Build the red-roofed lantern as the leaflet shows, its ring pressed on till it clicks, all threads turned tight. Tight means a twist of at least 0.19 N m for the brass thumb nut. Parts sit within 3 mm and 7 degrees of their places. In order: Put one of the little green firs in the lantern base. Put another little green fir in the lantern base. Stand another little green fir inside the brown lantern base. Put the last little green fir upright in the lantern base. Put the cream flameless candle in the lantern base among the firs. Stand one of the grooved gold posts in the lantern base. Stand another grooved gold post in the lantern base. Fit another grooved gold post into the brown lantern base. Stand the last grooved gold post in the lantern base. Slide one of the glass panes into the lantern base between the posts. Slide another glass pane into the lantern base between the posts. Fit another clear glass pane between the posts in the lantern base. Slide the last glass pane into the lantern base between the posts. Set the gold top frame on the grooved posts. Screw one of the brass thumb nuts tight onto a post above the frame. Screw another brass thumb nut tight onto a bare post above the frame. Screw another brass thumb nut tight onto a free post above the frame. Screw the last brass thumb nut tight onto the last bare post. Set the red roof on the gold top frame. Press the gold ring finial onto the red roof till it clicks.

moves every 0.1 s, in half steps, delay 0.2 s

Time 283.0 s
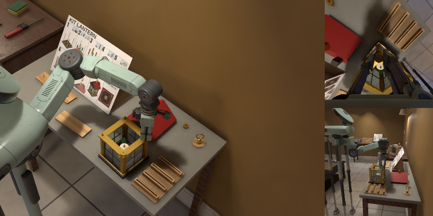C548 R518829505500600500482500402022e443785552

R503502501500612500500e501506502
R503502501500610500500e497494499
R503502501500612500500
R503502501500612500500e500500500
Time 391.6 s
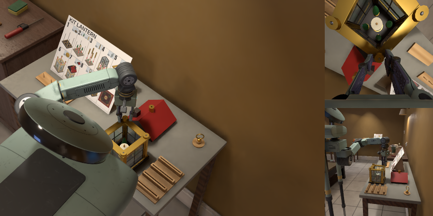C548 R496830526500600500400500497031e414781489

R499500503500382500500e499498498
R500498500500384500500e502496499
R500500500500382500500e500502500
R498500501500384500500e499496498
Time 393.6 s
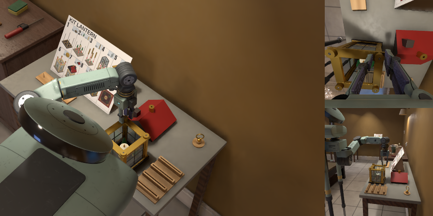C548 R495830526500600500554500584030e414777487

hold
hold
R497500499500544500500e498524511
R497498499501588502500
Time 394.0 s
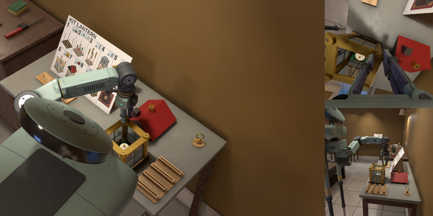C548 R496830526500600500538500593022e414776487

R497498499501612502500
R497498499500612500500
R498498501500612500500e500516506
R498500501500614500500
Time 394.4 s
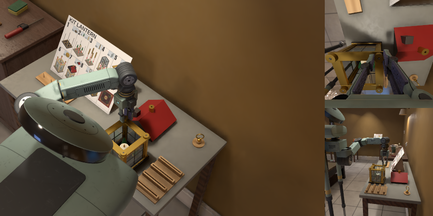C548 R496830526500600500577500564022e414782490

R498500501500614500500e500500500
R498500501501610502500e499496498
R498500501501612502500e500500500
R498500501500614500500e502498499
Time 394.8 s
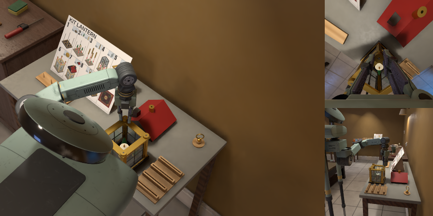C548 R496830526500600500600500491022e414786491

R500500500501612502500
R500500500501614502500e502494499
R501500502500610500500e500500500
R500500500500612500500e501492497
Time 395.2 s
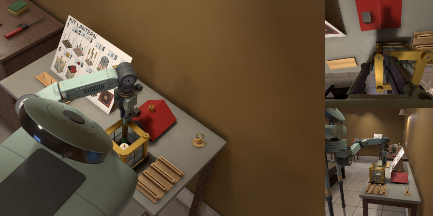C548 R496830526500600500563500422022e414786491

R500500500500614500500e501504502
R500500500500610500500e501508504
R502500499500612500500e500500500
R502500499500614500500e499496498
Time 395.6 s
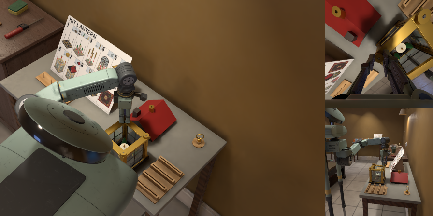C548 R496830526500600500490500401022e414785491

R502500499500612500500e499492496
R502500499500612500500
R501500497500612500500e499496498
R501500497500606500500e499498498
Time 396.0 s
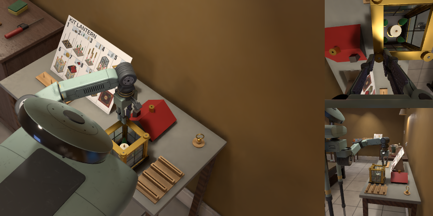C548 R496830526500600500422500438022e414785491

R501500497500584500500
R501500497500562500500e500516506
R501500497500546500500e500486496
R501500497500544500500e499480492
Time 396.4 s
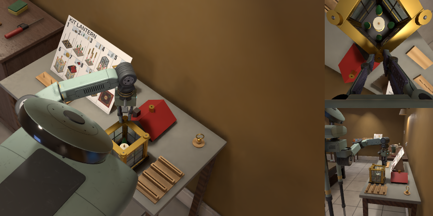C548 R496830526500600500400500504022e414787491

R499500498500542500500
R499500498500544500500
R501500497500542500500
R501500497500542500500
